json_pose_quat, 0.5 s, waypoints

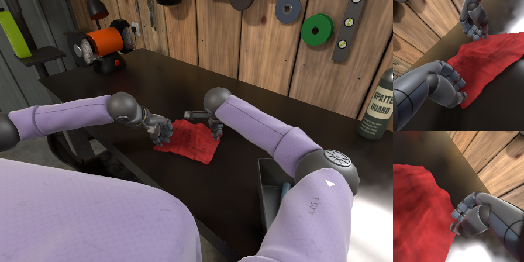R 662 -137 916, 2 1 -100, 100 4 2, 10, tips 16 27 106, 26 53 106, 7 53 106. L 593 23 916, 2 -1 -100, -97 26 -2, 10, tips 17 -27 105, 26 -53 106, 7 -53 106. Camera 59 -247 1382, 77 22 -59, 25 -97 -4
{"right": {"position": [0.662, -0.137, 0.916], "rotation": [0.004, 0.692, 0.721, 0.009], "gripper": 0.010, "thumb": [0.016, 0.027, 0.106], "index": [0.026, 0.053, 0.106], "middle": [0.007, 0.053, 0.106]}, "left": {"position": [0.593, 0.023, 0.916], "rotation": [0.005, -0.608, 0.794, -0.008], "gripper": 0.010, "thumb": [0.017, -0.027, 0.105], "index": [0.026, -0.053, 0.106], "middle": [0.007, -0.053, 0.106]}}

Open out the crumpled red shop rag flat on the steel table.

{"right": {"position": [0.666, -0.151, 0.914], "rotation": [0.006, 0.714, 0.700, 0.007], "thumb": [0.016, 0.028, 0.106], "index": [0.026, 0.052, 0.106], "middle": [0.007, 0.052, 0.106]}, "left": {"position": [0.590, 0.027, 0.914], "rotation": [0.008, -0.608, 0.794, -0.011], "gripper": 0.012, "thumb": [0.017, -0.026, 0.106]}}
